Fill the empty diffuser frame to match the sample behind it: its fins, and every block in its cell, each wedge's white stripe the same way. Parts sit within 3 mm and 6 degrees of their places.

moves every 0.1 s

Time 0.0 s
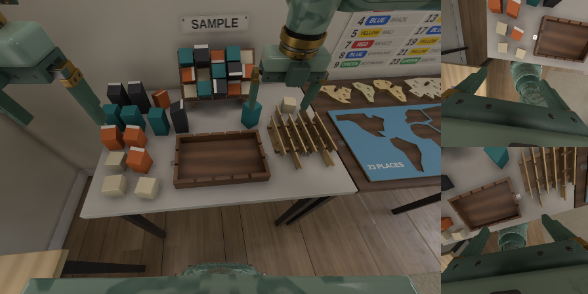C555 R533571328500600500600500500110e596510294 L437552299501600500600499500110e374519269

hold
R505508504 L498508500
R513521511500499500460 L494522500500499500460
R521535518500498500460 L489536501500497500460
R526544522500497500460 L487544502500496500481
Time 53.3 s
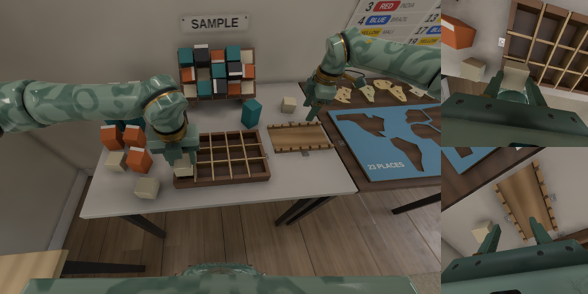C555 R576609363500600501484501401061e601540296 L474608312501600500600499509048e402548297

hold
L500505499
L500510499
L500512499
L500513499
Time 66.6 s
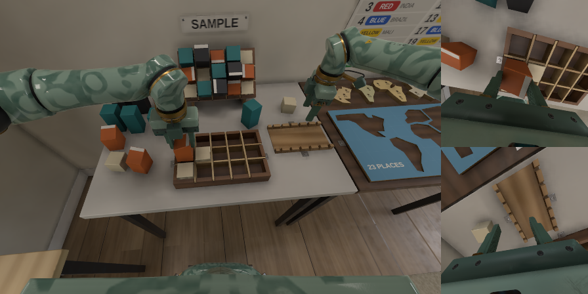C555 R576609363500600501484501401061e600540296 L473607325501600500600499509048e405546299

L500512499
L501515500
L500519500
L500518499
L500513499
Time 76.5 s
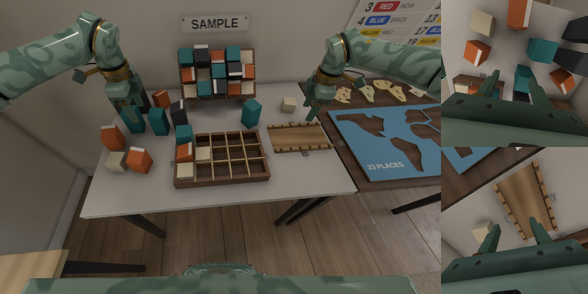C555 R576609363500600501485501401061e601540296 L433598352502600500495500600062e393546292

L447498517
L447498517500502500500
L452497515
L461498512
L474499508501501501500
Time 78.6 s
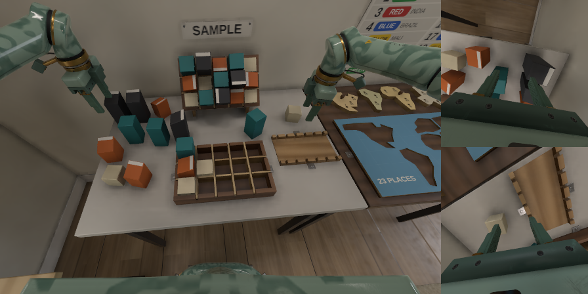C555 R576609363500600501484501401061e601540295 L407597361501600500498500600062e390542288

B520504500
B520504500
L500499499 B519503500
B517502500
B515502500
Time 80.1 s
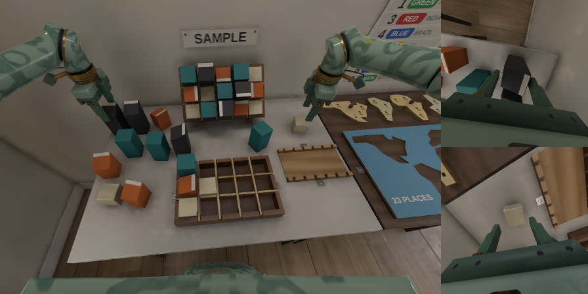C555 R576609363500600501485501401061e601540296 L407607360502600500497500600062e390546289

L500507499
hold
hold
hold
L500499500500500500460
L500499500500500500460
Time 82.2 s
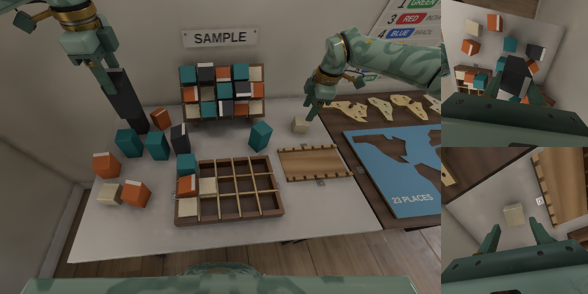C555 R576609363500600501485501401061e601540296 L436567343500600501496499600048e390529289

L556495467500499499500
L556496467499499499500
L557496468499498499500
L557497468
L556498467500499500500e539507520
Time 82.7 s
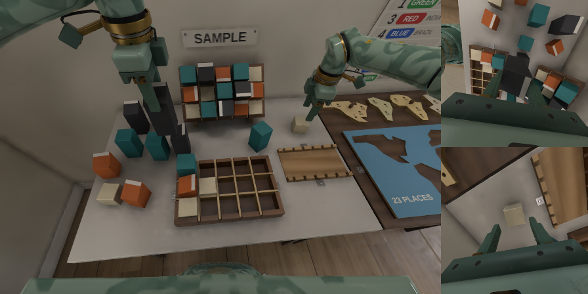C555 R576609363500600501485501401061e601540296 L469565324501600500493500600048e403529298

L554506468
L550518471
L537534479500499499500
L518551489
L505555496
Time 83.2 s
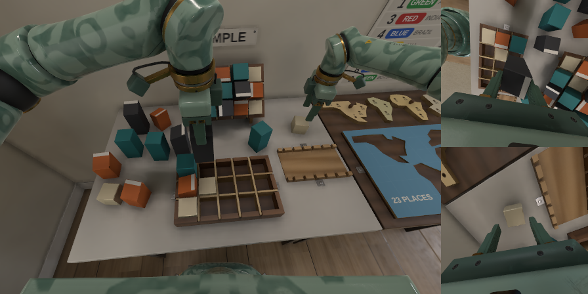C555 R576609363500600501484501401061e600540296 L489576312500600500492500600048e419541304

L500548499
L500533499e498525496
L500517499
L499506499
hold
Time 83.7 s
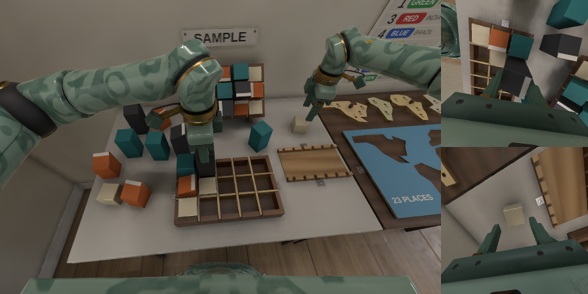C555 R576609363500600501485501401061e601540296 L490594312501600500491500600048e418551303

hold
L500499500
hold
L500501500
L499506500499500500500
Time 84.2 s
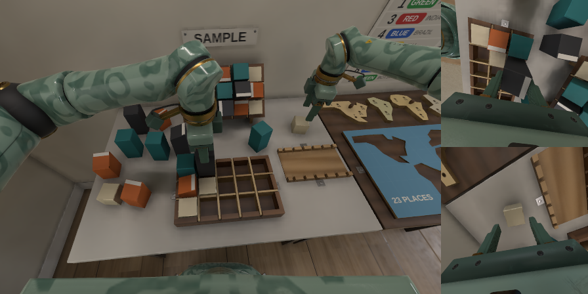C555 R576609363500600501484501401061e601540296 L490595312501600500491500600048e418552303

L499510500
L499512500
L500515499
L500519499
L500518499
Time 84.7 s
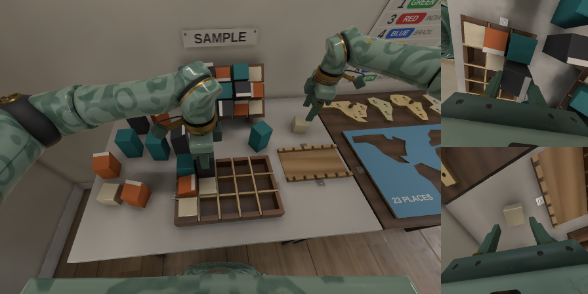C555 R576609363500600501485501401061e601540296 L490604312501600499491501600048e418556301

L500514499
L500507500
L500502500
hold
hold
L500500499500500500513
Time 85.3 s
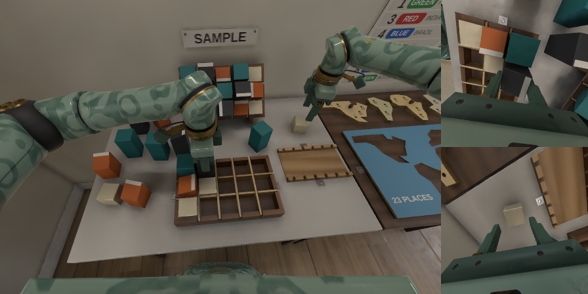C555 R576609363500600501484501401061e601540296 L490607312501600499491501600048e418558301

hold
hold
hold
L499491500
L498475501
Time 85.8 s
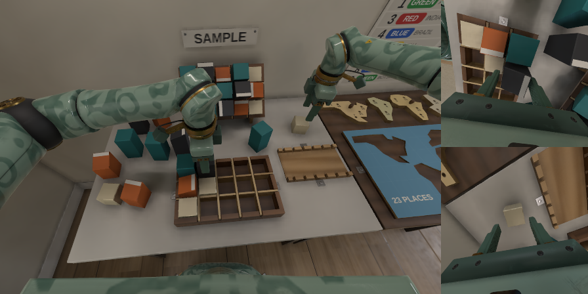C555 R576609363500600501485501401061e601540296 L489604312501600499491501600061e417558301

L491466510500496500500
L479469525500490500500
L468479538500485500500
L463490545500483500500
L461498546501482500500
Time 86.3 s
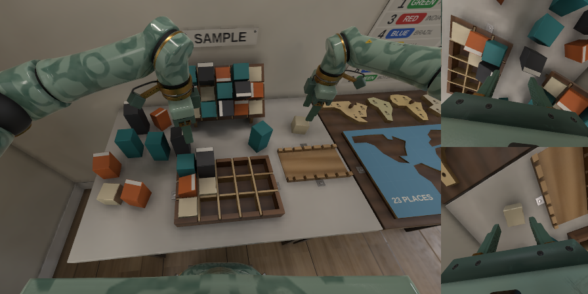C555 R576609363500600501485501401061e601540296 L478593327502600499472501596061e410548301

L461502546501482500500
L461503547501482500500
L461504547501481501500
L461504547501481501500
L461503546501482501500
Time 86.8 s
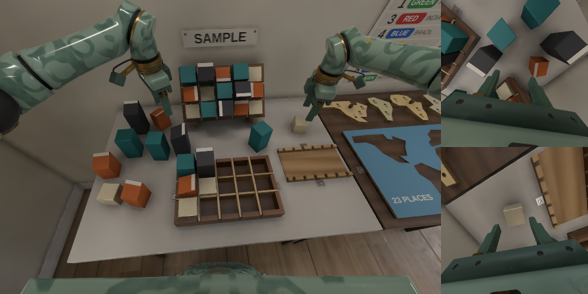C555 R576609363500600501485501401061e601540296 L455595355502600499438502579061e407546299

L464503542501484500500
L470503535501487500500
L481502524501491501500
L492503511
L499503502
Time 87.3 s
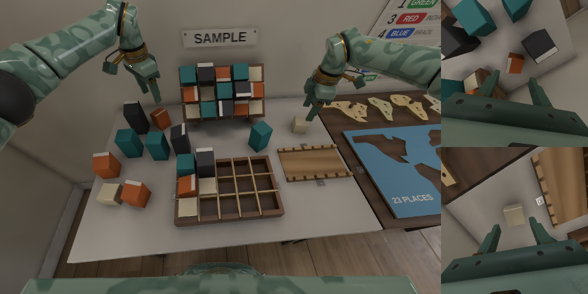C555 R576609363500600501484501401061e601540296 L444597368502600499426502567061e413544302

hold
hold
L500500500
hold
hold
L500518499e502514498
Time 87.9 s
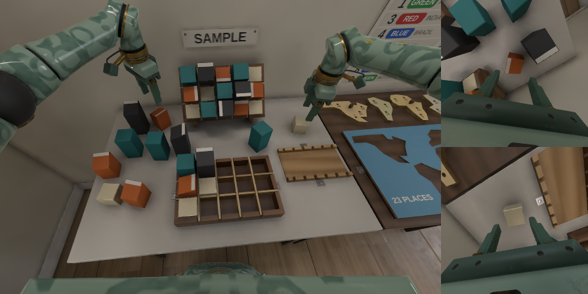C555 R576609363500600501484501401061e601540296 L444598369501600500426501567061e413545302

L500536499
L500545499
L501542500
L500530500
L500517499
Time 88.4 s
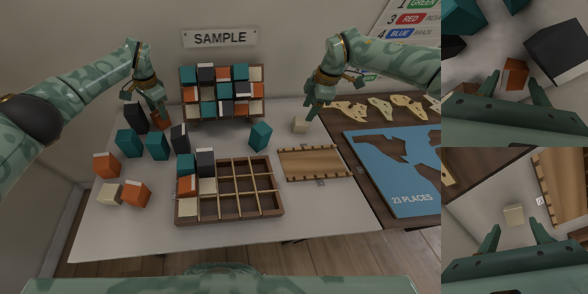C555 R576609363500600501485501401061e600540296 L444618368501600500426501567061e416556301

L500507499
hold
hold
L500500500500500500460
L500500499500500500460
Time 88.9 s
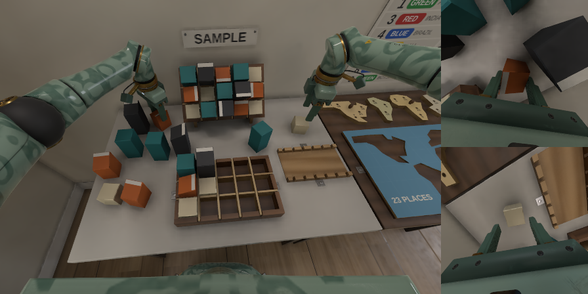C555 R576609363500600501484501401061e600540296 L444619369501600500426501567048e417557301

L500499499500500500460
L500499499500500500490
L500497500500500500490
L500483500500500500490
L500466499
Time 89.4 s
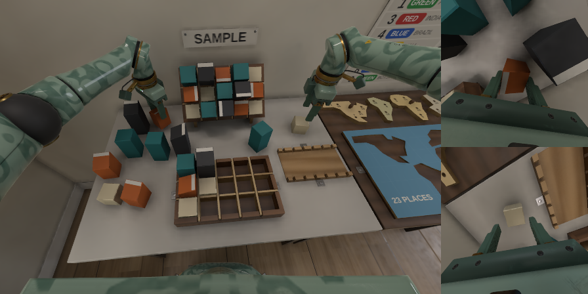C555 R576609363500600501485501401061e600540296 L444617368501600500426501567048e416556301

L501450498
L505444495500501500500
L517448485500506500500
L528458473500510500500e490484499
L537468465499513500500
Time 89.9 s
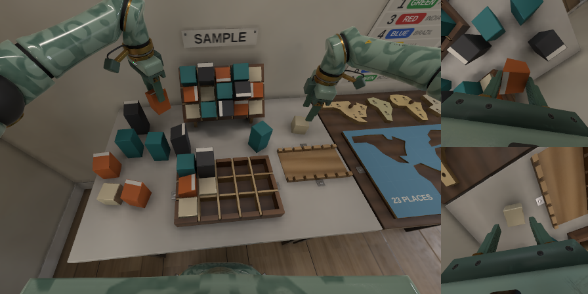C555 R576609363500600501484501401061e600540296 L451591362501600501432500573048e410543301

L541476462499515500500
L544481460499516500500
L545484459499516499500
L545484459499516499500
L545484459499516500500
